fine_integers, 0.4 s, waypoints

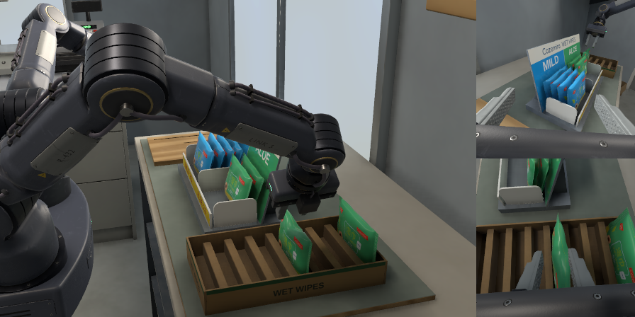R 544 -181 144, 4 59 -80, 100 0 5, 34. L 441 456 203, 46 -87 -19, -88 -47 0, 110. Base. Camera 234 -1009 611, 23 90 -38, 97 -25 -2
54388,-18097,14401,-18623,-18877,-6634,3391,44094,45619,20273,17329,-10422,14241,10972,0,0,0

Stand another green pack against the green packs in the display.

55650,-18069,12875,-18366,-18440,-5311,4591,44115,45612,20267,17327,-10419,14240,10972,-3,-1,0
